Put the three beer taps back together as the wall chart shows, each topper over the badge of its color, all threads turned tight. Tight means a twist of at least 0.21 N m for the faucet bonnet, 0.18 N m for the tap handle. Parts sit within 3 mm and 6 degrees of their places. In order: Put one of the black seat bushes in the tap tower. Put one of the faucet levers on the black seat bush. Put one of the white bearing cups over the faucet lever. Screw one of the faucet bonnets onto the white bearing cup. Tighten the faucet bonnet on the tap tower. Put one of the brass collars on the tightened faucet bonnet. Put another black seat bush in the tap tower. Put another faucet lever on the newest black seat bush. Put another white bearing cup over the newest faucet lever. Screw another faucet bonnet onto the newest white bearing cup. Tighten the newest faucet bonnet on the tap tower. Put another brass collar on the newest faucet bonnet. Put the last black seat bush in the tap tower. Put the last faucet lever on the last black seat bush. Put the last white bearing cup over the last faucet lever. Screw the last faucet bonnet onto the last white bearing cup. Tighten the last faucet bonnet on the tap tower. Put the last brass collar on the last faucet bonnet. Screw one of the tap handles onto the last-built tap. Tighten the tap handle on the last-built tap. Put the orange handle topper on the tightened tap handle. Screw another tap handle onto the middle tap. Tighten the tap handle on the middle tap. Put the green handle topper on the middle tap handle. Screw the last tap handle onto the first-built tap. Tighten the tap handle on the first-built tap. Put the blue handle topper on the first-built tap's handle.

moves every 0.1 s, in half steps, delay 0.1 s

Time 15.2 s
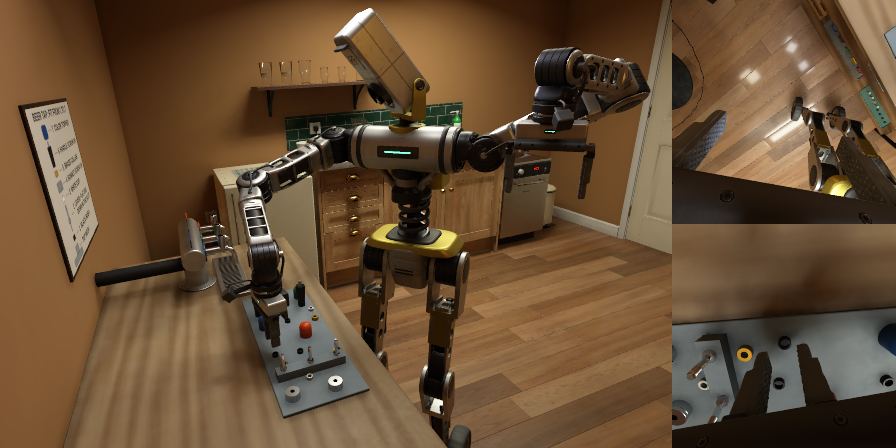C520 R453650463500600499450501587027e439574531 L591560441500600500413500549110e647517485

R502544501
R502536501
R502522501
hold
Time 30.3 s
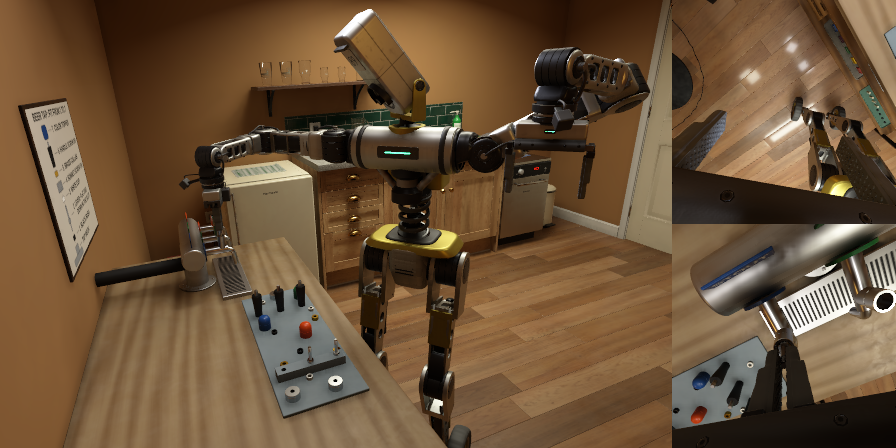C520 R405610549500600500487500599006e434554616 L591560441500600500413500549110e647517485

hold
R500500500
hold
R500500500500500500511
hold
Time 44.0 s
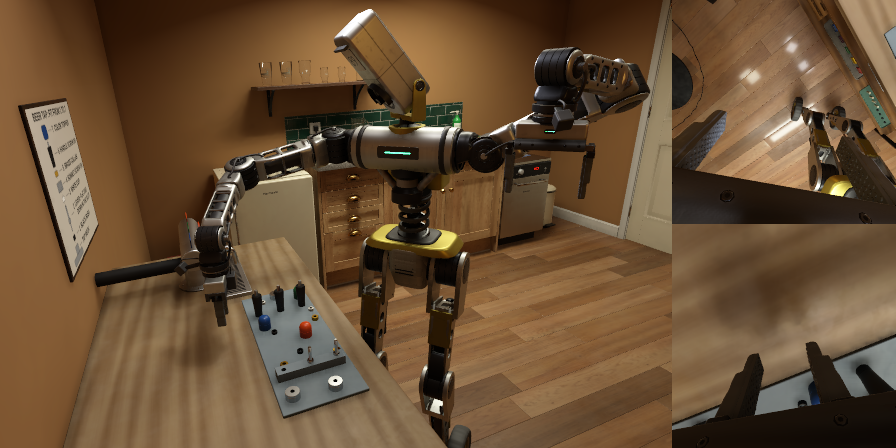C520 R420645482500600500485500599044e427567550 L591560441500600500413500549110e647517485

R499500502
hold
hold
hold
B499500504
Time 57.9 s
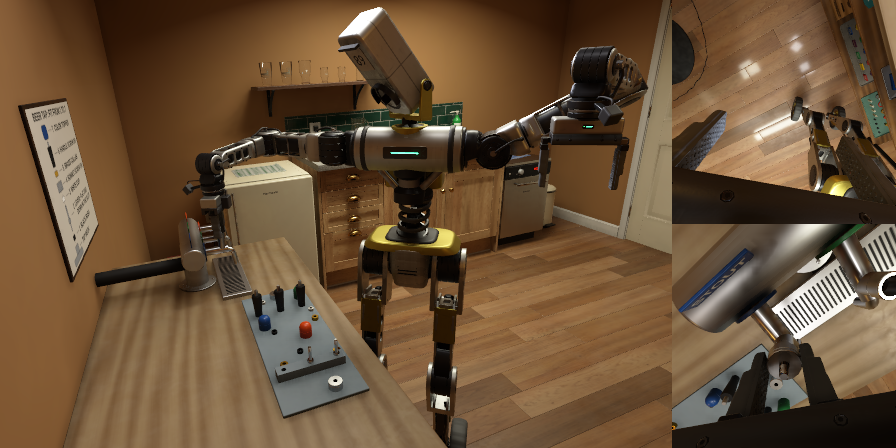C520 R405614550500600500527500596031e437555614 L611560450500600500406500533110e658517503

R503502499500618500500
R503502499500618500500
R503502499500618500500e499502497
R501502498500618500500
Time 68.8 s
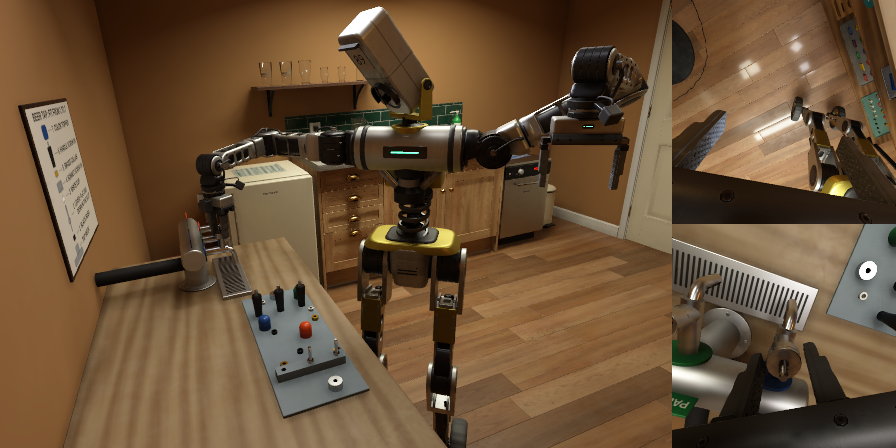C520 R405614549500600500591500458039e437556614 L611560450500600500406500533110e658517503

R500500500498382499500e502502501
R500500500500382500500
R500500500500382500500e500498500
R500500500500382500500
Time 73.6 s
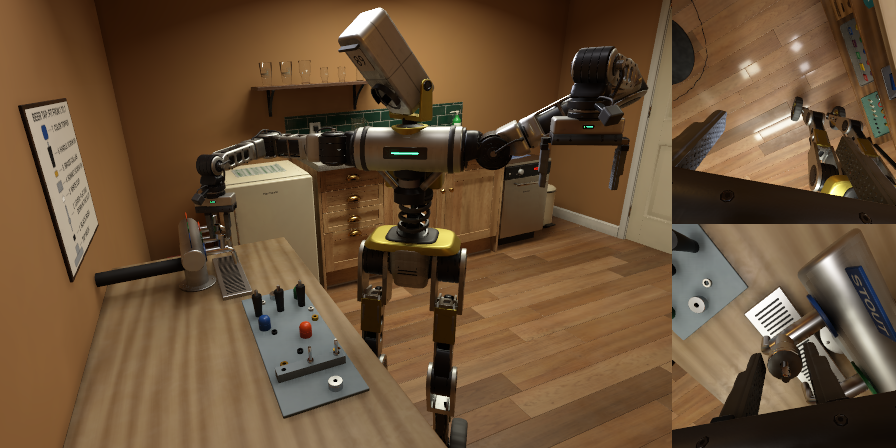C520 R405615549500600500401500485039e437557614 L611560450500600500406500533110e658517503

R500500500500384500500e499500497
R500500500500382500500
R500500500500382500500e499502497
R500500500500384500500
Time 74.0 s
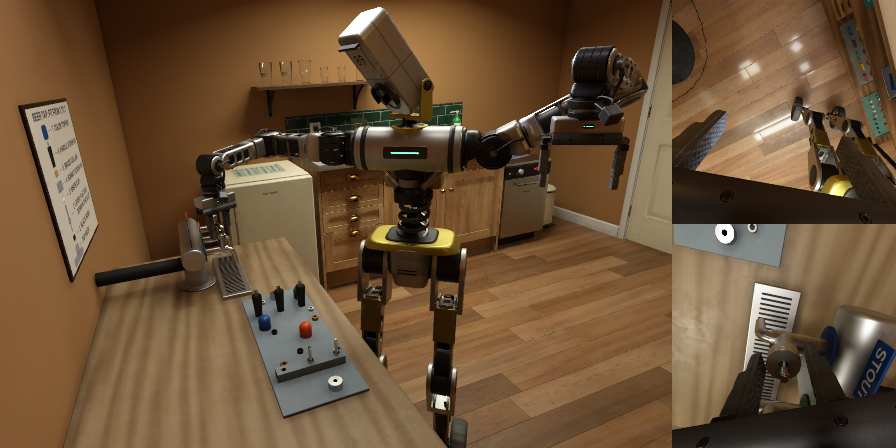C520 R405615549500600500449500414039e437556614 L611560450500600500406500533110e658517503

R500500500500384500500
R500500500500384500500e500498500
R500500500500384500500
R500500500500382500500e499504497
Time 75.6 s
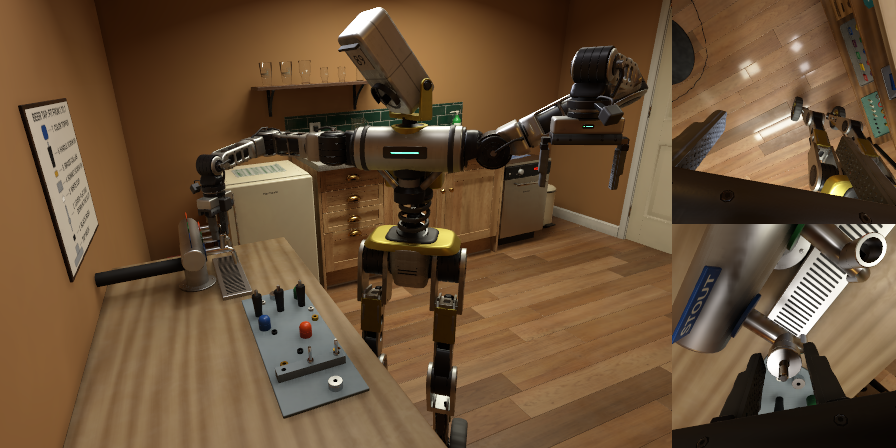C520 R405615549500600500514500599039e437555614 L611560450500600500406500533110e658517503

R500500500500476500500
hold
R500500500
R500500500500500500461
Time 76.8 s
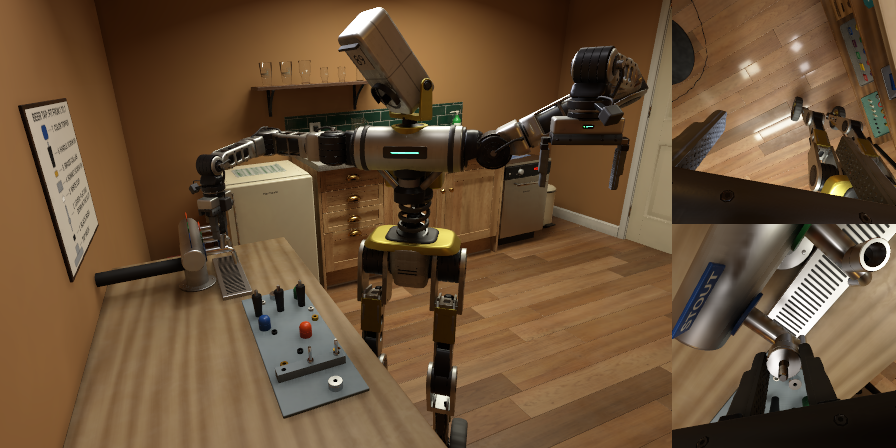C520 R405615549500600500551500586030e437555614 L611560450500600500406500533110e658517503

R500500500500616500500e499504497
R500500500500618500500
R500500500500618500500e499502497
R500500500500618500500
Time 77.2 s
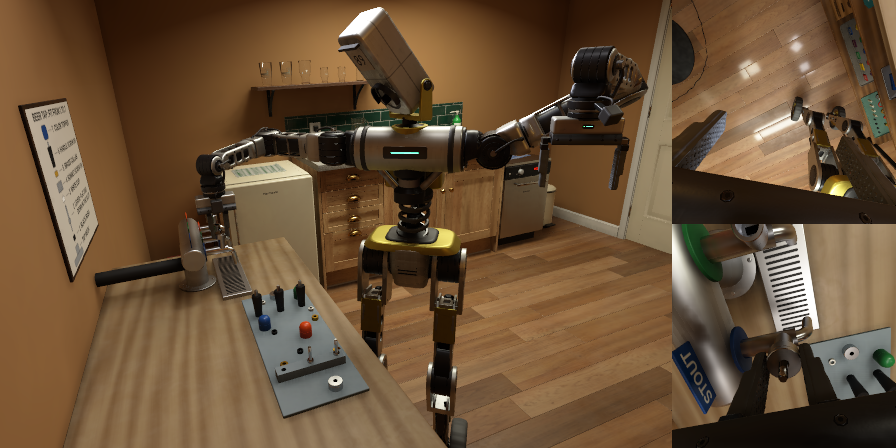C520 R405615549500600500599500515030e437556614 L611560450500600500406500533110e658517503

R500500500500618500500e499504497
R500500500500616500500
R500500500500616500500e499504497
R500500500500618500500
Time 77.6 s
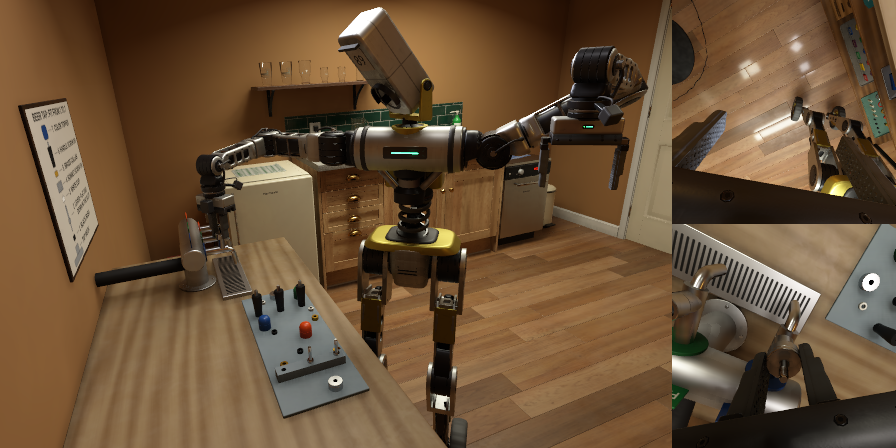C520 R405615549500600500574500433030e437556614 L611560450500600500406500533110e658517503

R500500500500618500500
R501500498500618500500e499504497
R501500498500618500500
R501500498500618500500
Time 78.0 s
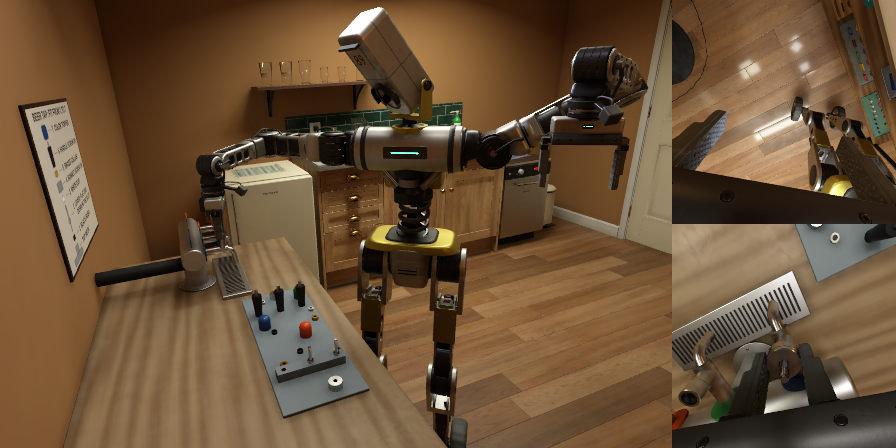C520 R405615549500600500494500400030e437556614 L611560450500600500406500533110e658517503

R501500498500618500500e499504497
R500500500500620500500
R500500500500620500500e500502500
R500500500500620500500
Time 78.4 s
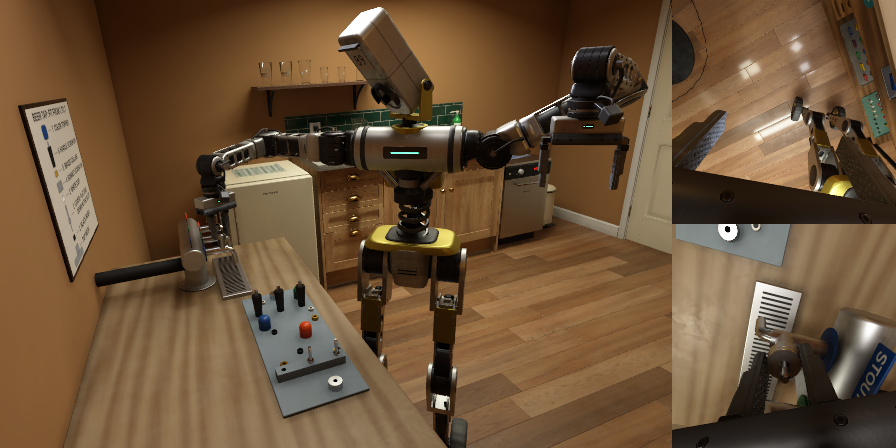C520 R405615549500600500426500433031e437556614 L611560450500600500406500533110e658517503

R500500500500620500500e499504497
R499500502500610500500
R500500500500570500500
hold
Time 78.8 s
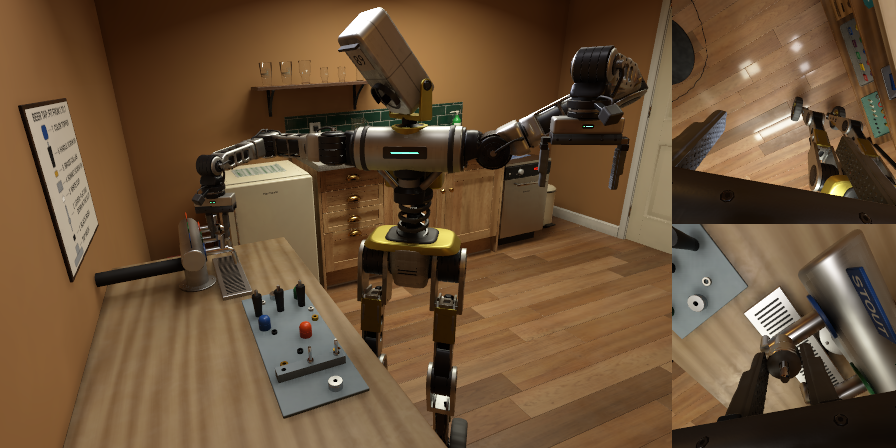C520 R405615549500600500401500511031e437556614 L611560450500600500406500533110e658517503

hold
R500500500500502500500
hold
hold
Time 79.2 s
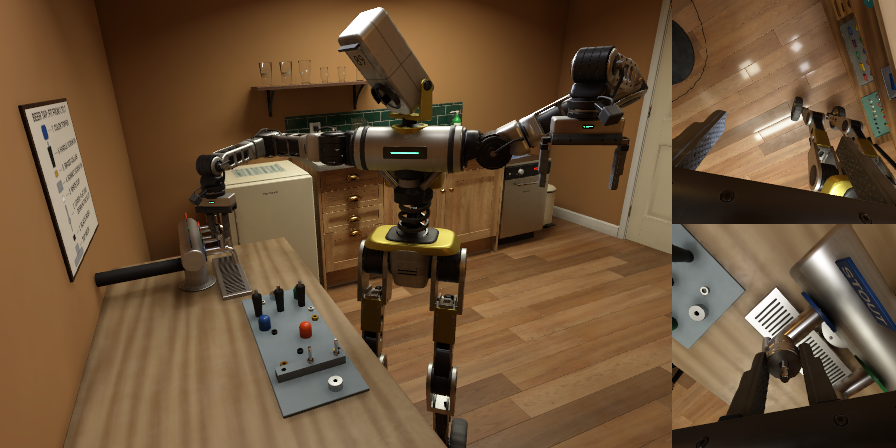C520 R405615549500600500401500514030e437556614 L611560450500600500406500533110e658517503

hold
hold
hold
hold
hold
R500500500500500500510
R500500500500500500508
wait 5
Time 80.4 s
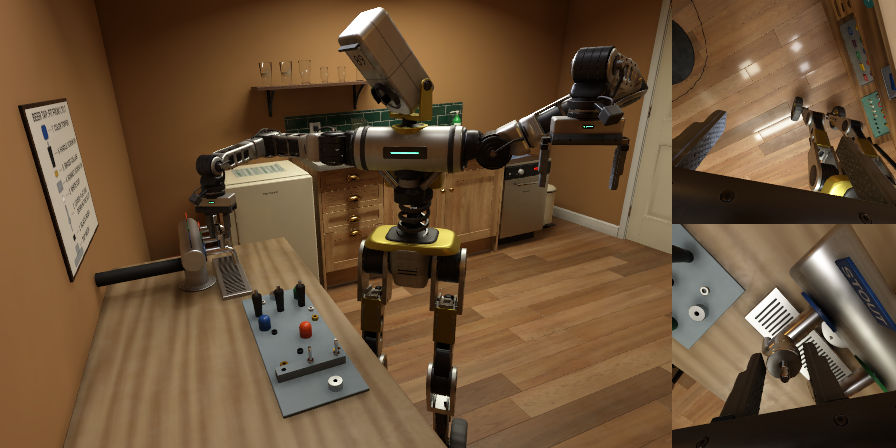C520 R405615549500600500401500514038e437556614 L611560450500600500406500533110e658517503

hold
R500500500500454500500e499504497
R500500500500406500500
R500500500500392500500e500500500
R502500501500390500500
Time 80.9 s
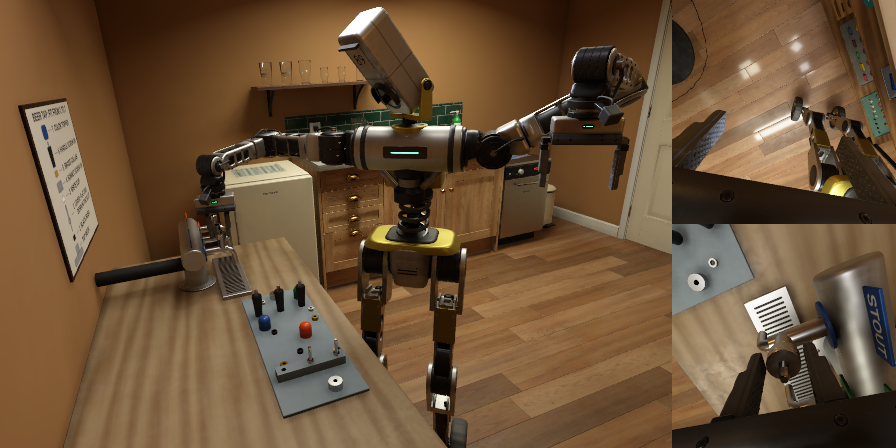C520 R405615549500600500408500460038e437557614 L611560450500600500406500533110e658517503

R500500500500390500500e499502497
R500500500500390500500
R500500500500390500500
R500500500500390500500e499500497
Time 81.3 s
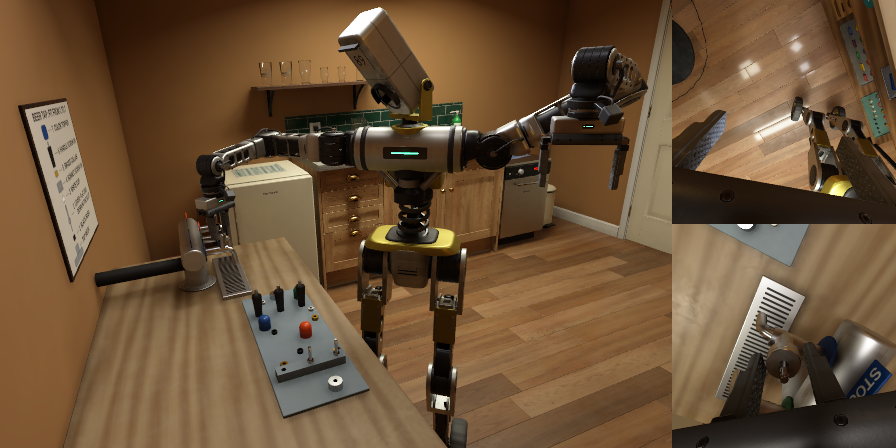C520 R405615549500600500469500405038e437556614 L611560450500600500406500533110e658517503

R500500500500390500500
R500500500500398500500
R500500500500436500500e502504501
hold
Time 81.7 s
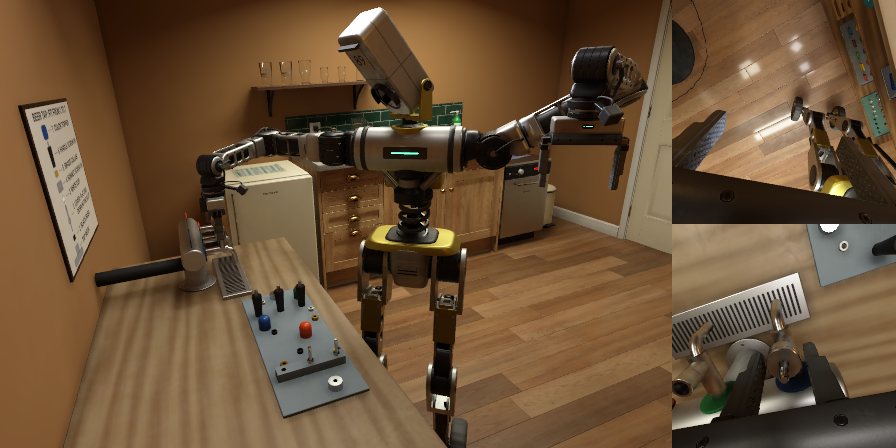C520 R405615549500600500536500407038e437556614 L611560450500600500406500533110e658517503

R500500500500496500500
hold
R500500500
R500500500500502500461
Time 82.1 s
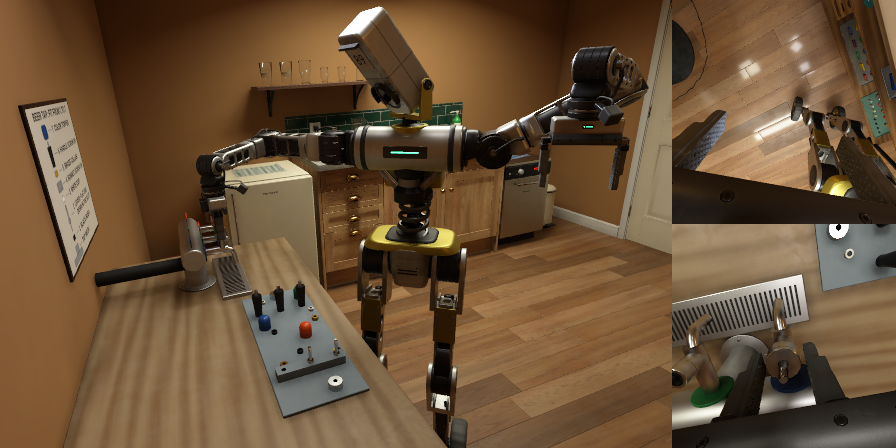C520 R405615549500600500538500408038e437557614 L611560450500600500406500533110e659517503

hold
hold
hold
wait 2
R501500498500516500500
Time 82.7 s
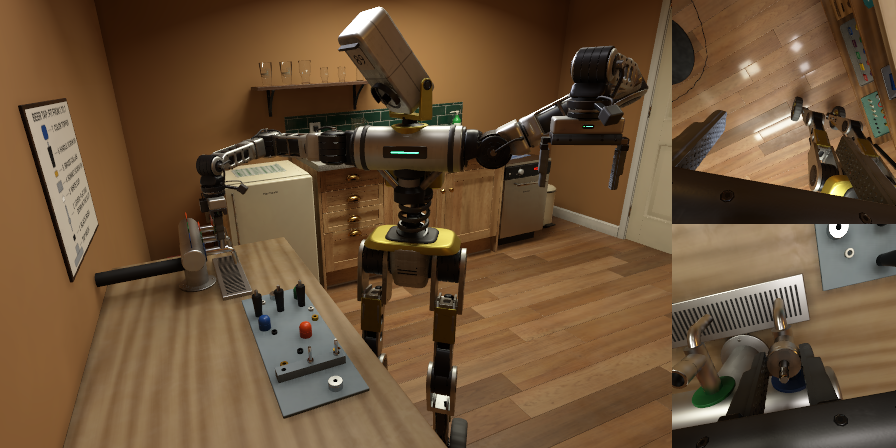C520 R405615549500600500538500407031e437556614 L611560450500600500406500533110e658517503

R501500498500530500500
R501500498498538499500
R501500498498538499500
R500500500500528500500
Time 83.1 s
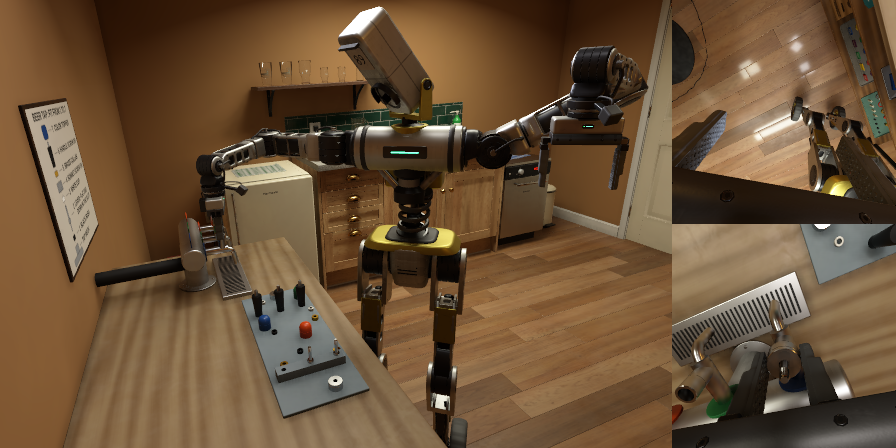C520 R405615549500600500515500401031e437556614 L611560450500600500406500533110e658517503

R500500500500520500500
R500500500500516500500
R501500498500514500500
R501500498500514500500
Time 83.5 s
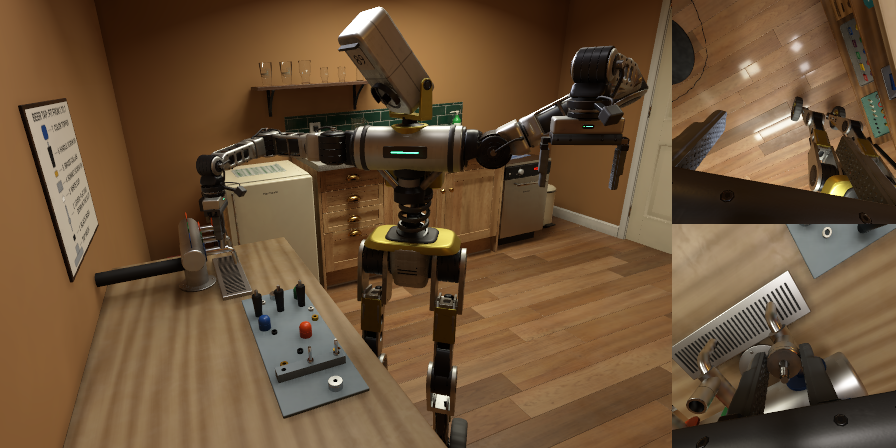C520 R405615549500600500503500400031e437556614 L611560450500600500406500533110e658517503

R498500499500516500500
R500500500500524500500
R500500500500532500500e499506497
R501500498500536500500
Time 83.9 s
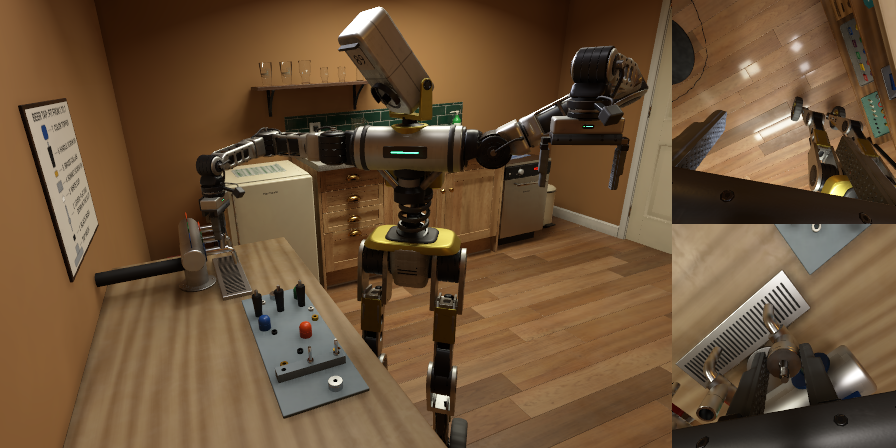C520 R405615549500600500486500401031e437556614 L611560450500600500406500533110e658517503

R500500500500538500500
R500500500500536500500
R501500498500536500500
R498500499500486500500
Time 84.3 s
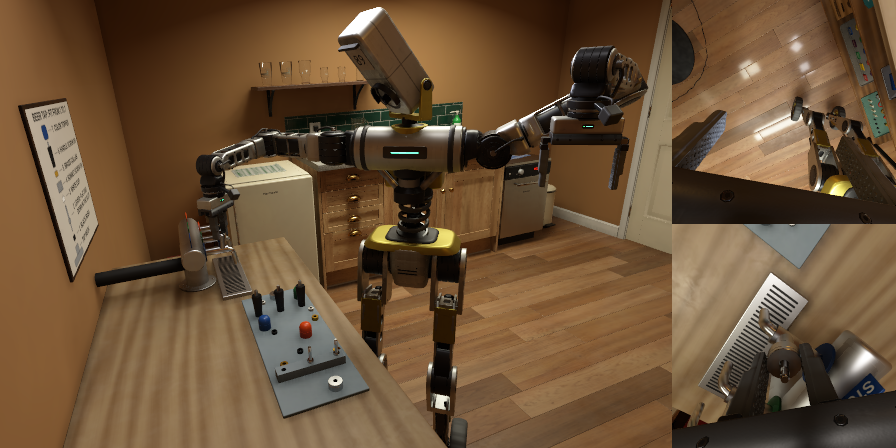C520 R405615549500600500460500408032e437556614 L611560450500600500406500533110e658517503

hold
hold
hold
hold
R501500498500516500500
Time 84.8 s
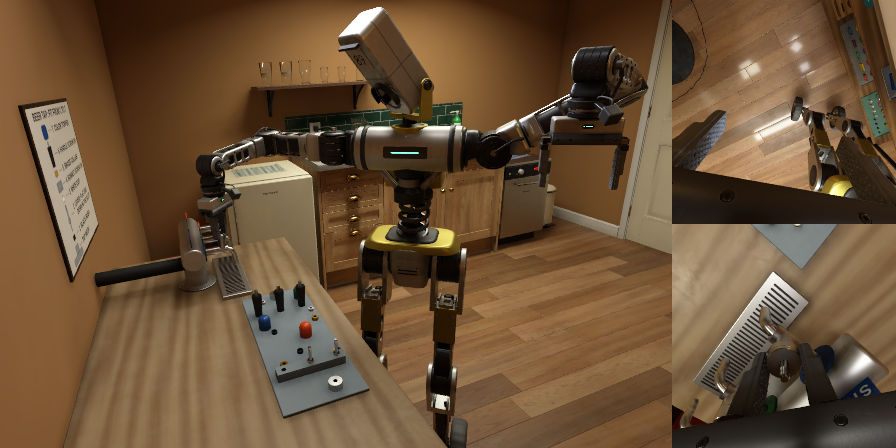C520 R405615549500600500472500404030e437555614 L611560450500600500406500533110e658517503

R501500498500528500500e499506497
R501500498500524500500
hold
hold
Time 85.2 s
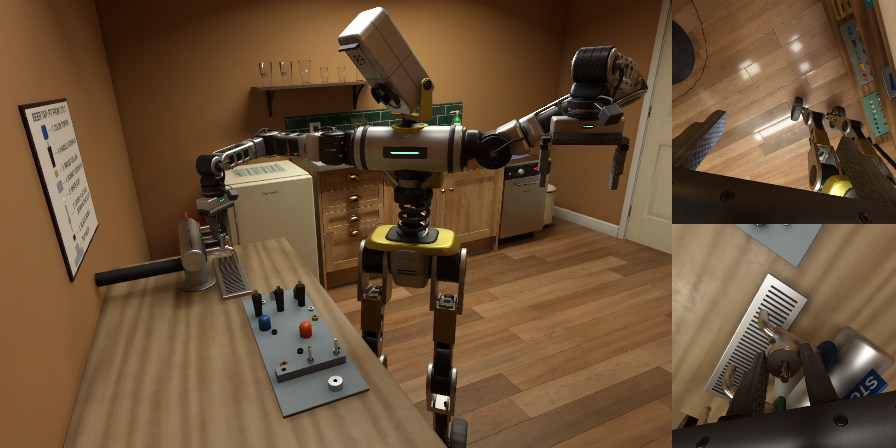C520 R405615549500600500460500408031e437556614 L611560450500600500406500533110e658517503

R501500498500518500500
R501500498500530500500
R499500497500522500500
R498500499500510500500
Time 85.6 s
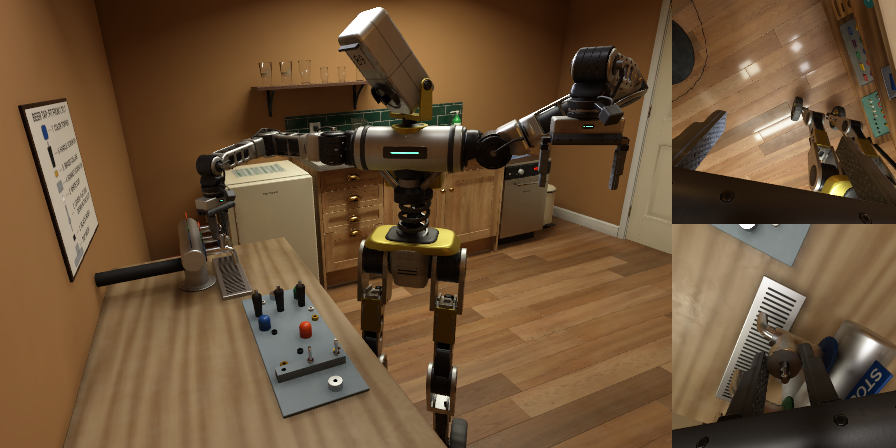C520 R405615549500600500448500415032e437556613 L611560450500600500406500533110e658517503

hold
hold
R498500499499516502500
R498500499499530502500
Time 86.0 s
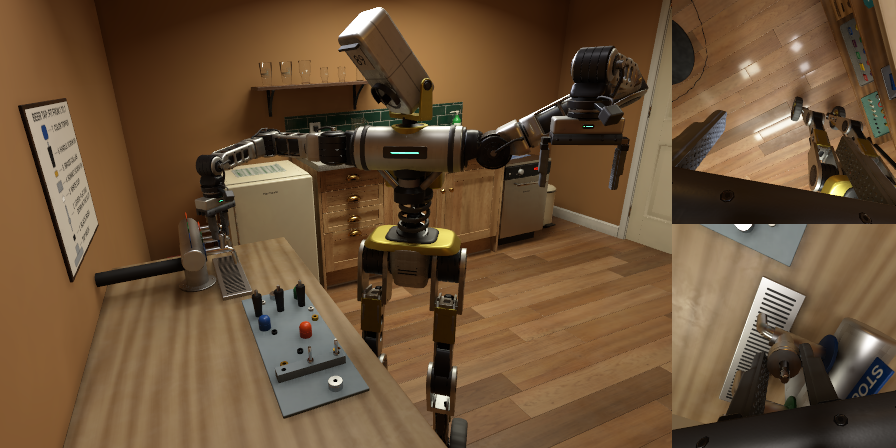C520 R405615549500600500443500418031e437556614 L611560450500600500406500533110e658517503

R501500498500522500500
R501500498
hold
hold
R501500498500516500500
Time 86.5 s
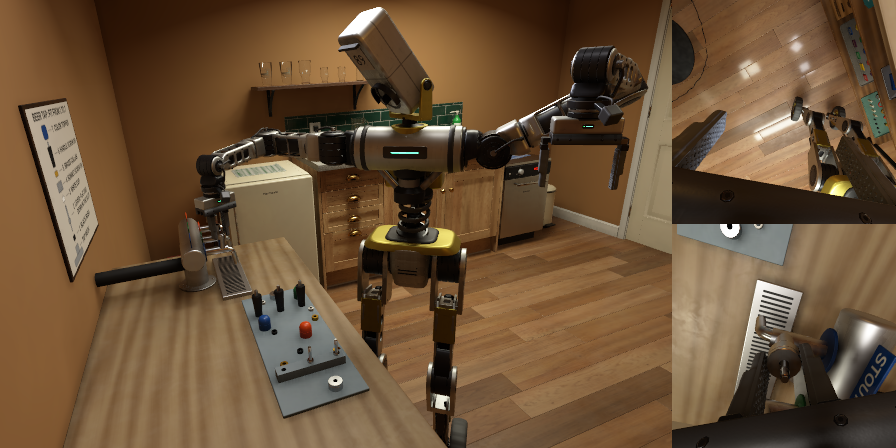C520 R405615549500600500436500423031e437556614 L611560450500600500406500533110e658517503

R501500498500530500500e499506497
R498500499500522500500
R498500499
hold
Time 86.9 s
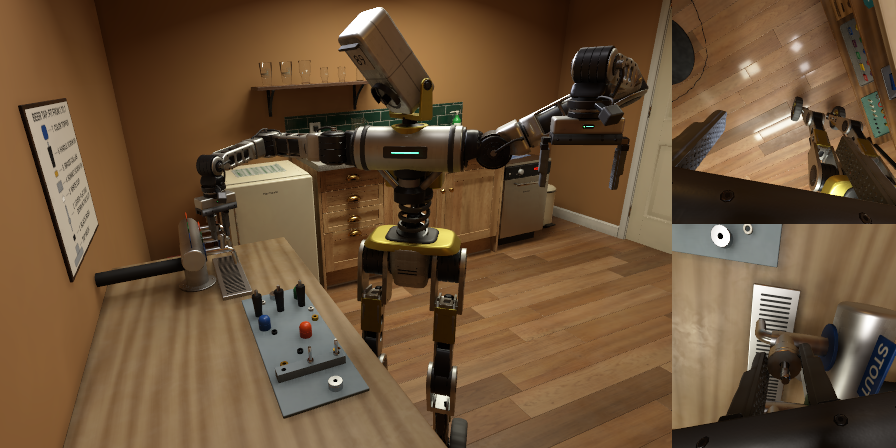C520 R405615549500600500426500433030e437556613 L612560450500600500406500533110e658517503

hold
R498500499500502500511
hold
hold
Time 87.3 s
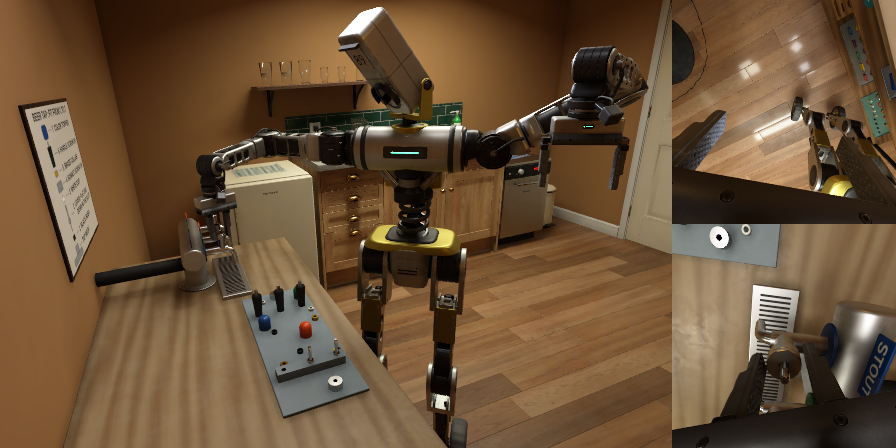C520 R405615549500600500425500433041e437556613 L611560450500600500406500533110e658517503

hold
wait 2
R499500502500460500500
R499500502500422500500
R502500501500410500500e503500504
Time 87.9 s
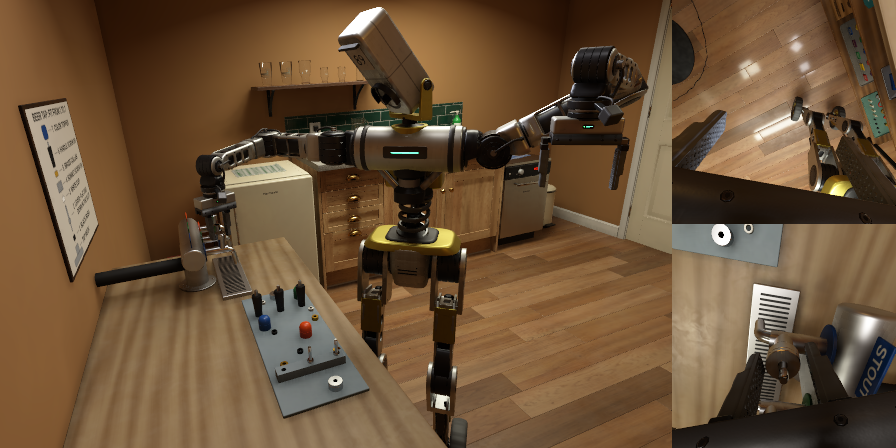C520 R405615549500600500441500420041e437556613 L611560450500600500406500533110e658517503

R500500500500528500500
hold
hold
hold
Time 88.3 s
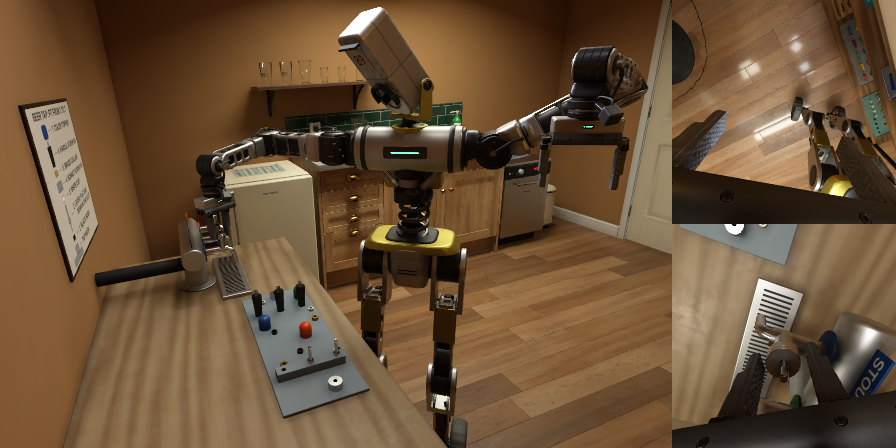C520 R405615549500600500438500422041e437555613 L611560450500600500406500533110e658517503

hold
R500486500
R501468498500494500500
R504440495500472500500
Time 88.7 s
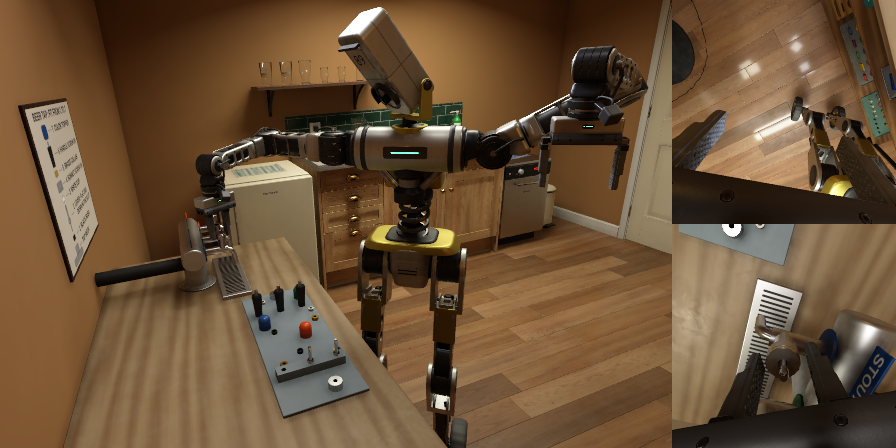C520 R405613549500600500438500422041e437555613 L611560450500600500406500533110e658517503

R509424486500450500497e492504489
R527446451500440500500e475506468
R548480417500438500500
R556512400501438498500
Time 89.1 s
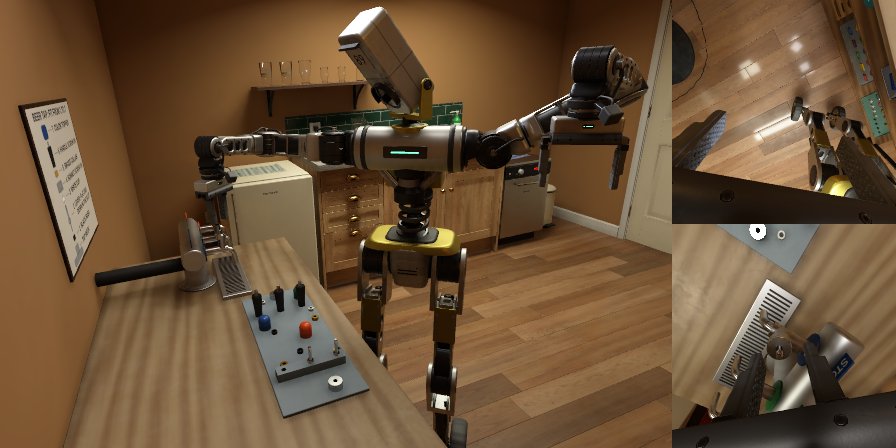C520 R409600542499600500471500404038e432555607 L611559450500600500406500533110e659517503

R558534399501438498497
R558546401500438500500
R557550403500440500500
R556552405498440499500
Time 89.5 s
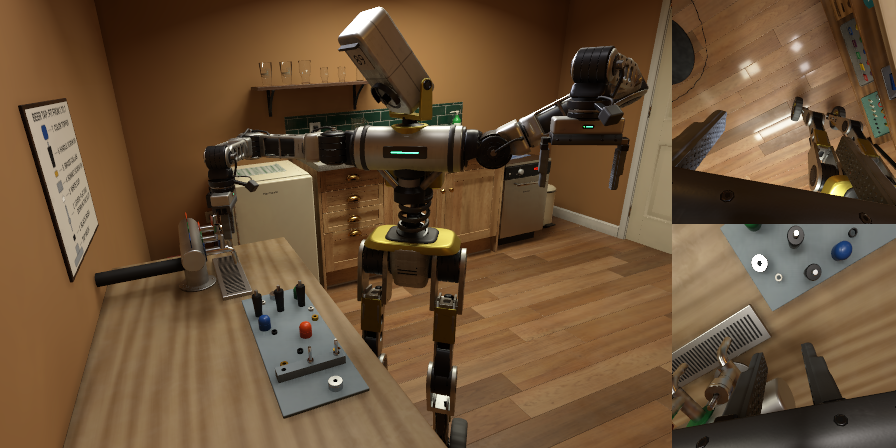C520 R422608520500600501518501402035e423554589 L611560450500600500406500533110e658517503

R556554405498440499496
R553556406498440499500
R553558406498438499500
R552558408500438500500e500516392
